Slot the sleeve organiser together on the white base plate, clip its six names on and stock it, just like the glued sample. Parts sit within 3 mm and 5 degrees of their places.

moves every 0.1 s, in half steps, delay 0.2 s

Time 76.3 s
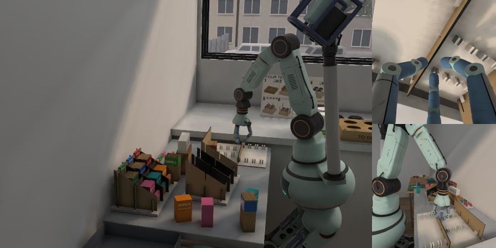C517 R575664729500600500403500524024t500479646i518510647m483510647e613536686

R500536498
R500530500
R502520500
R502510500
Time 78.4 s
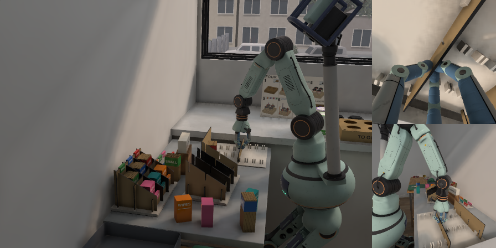C517 R576673729501600499403501524000t500490646i505504646m494504645e607539692

R500468500
R500456500
R500434500500488500500
R498402500500468500500
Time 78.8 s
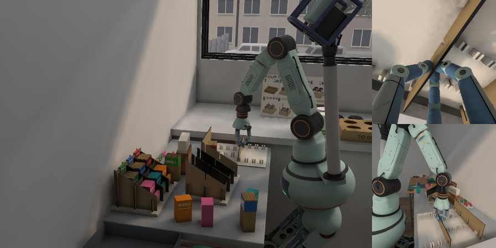C517 R576668729501600499403501524000t500490646i505504646m495504645e610537689

R499382494500450500500
R497372488500438500500
R491382473500432500500
R480402452500432500500
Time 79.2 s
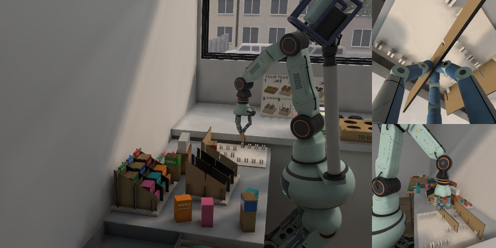C517 R576650729501600499400501503000t500490646i505504646m495504645e621532679

R469428433500430500500
R464458420500430498500
R461480412500432498500
R460494410498432500500
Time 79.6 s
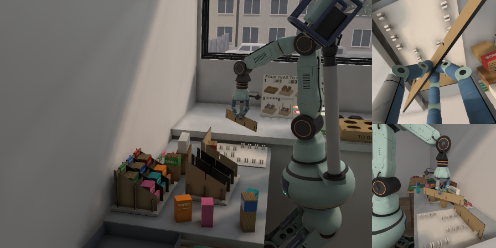C517 R571628717500600500415501448000t500490646i505504646m495504645e633530668

R462500410498432500500
R460504410498430500500
R461504412498430500500
R461504414498432500500
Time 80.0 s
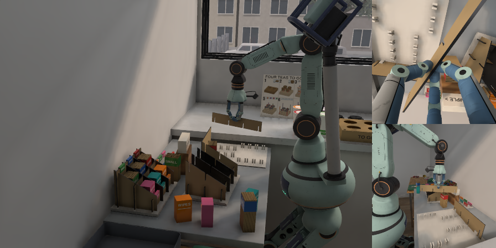C517 R563626698501600501451501413000t500490646i505504646m495504645e637530669

R461504412498430500500
R462504410498430500500
R462504410498432500500
R460504410498432500500
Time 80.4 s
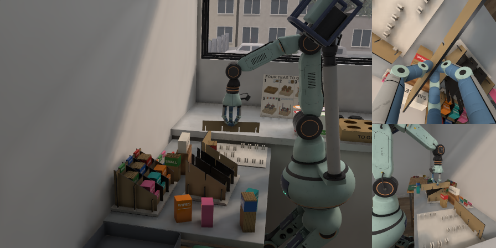C517 R555627682501600501494501400000t500490646i505504646m495504645e635530672

R458504407498430500500
R457504403498430500500
R455504399498430500500
R452504395498432498500
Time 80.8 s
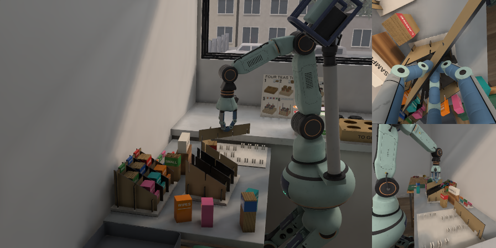C517 R546627660501600502550501414000t500490646i505504646m495504645e626531672

R452522393498434498500
R457550401498438500500
R466564426498448500500
R483562464498466500500
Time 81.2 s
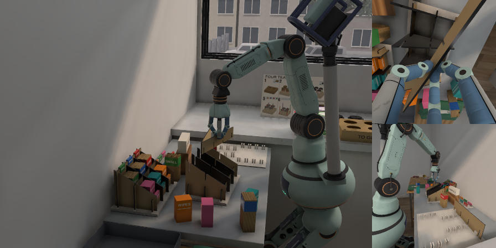C517 R536630638502600502586500448000t500490646i505504646m495504645e613534667

R495546489498482502500
R500522498
R500504500500498500500
R500500500
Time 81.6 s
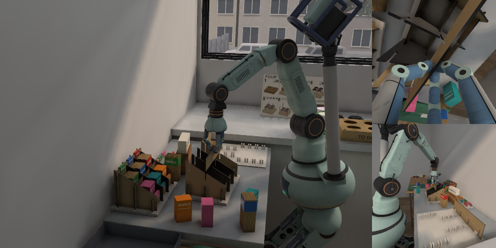C517 R533641630501600502595500469000t500490646i505504646m495504645e603539662

hold
R498504502
R496508502500502502500
R496520502501502504500
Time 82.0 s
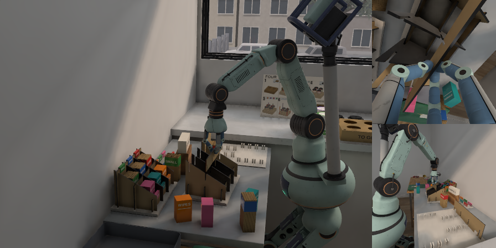C517 R533642630501600502595499469000t500490646i505504646m495504645e603539662

R498536500
R500546500
R498548500
R500546500
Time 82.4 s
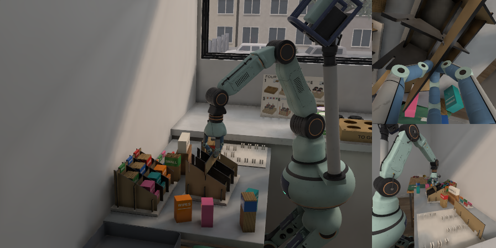C517 R532648631500600502595501468000t500490646i505504646m495504645e601540661

R500542500
R500534500
R500522500
R500512500
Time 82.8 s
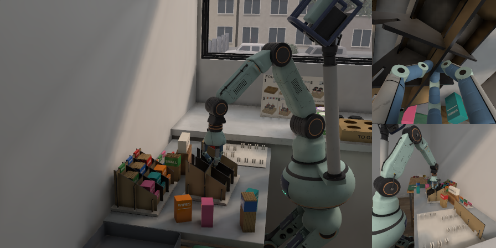C517 R532657631500600502595501468000t500490646i505504646m495504645e597542659

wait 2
Rt500512494i486491490m513492491
Rt500501500i499500500m501500500
Rt500498500i502501500m498501500
R500502500t500496500i503502500m497502500
Rt500493499i508504499m494503499
